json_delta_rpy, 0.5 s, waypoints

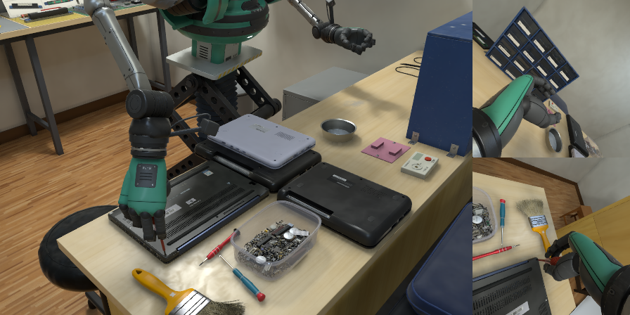R 318 -676 86, -17 13 -98, 51 -84 -20, 10, tips 16 33 124, 24 58 125, 6 56 125, -10 44 56, -22 42 50. L 363 212 207, 37 -93 -2, -93 -36 -3, 42, tips 15 -18 124, 23 -75 126, 6 -75 125, -10 -40 66, -21 -39 60. Base. Camera 765 -1092 584, -47 72 -51, 84 54 -2

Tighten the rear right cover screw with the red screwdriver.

{"right": {"position": {"x": -0.6, "y": 0.7, "z": -4.3}, "rotation": {"roll": 0.3, "pitch": 0.1, "yaw": -5.9}, "grip": 0.01, "thumb": {"thumb_x": 0.9, "thumb_y": 21.8, "thumb_z": -7.7}, "index": {"index_x": -2.0, "index_y": -9.9, "index_z": -3.6}, "middle": {"middle_x": -0.3, "middle_y": -6.8, "middle_z": -3.0}, "ring": {"ring_x": 0.1, "ring_y": -0.1, "ring_z": -0.2}, "little": {"little_x": 0.4, "little_y": 0.1, "little_z": 0.0}}, "left": {"position": {"x": 0.5, "y": -0.5, "z": -0.1}, "thumb": {"thumb_x": 0.0, "thumb_y": -0.1, "thumb_z": 0.0}, "index": {"index_x": 0.0, "index_y": -0.1, "index_z": 0.0}, "middle": {"middle_x": 0.0, "middle_y": -0.1, "middle_z": 0.0}, "ring": {"ring_x": 0.0, "ring_y": -0.1, "ring_z": -0.5}, "little": {"little_x": 0.3, "little_y": 0.0, "little_z": 0.0}}, "base": {"forward": 0.1, "left": 0.0, "turn_left": 0.0}}
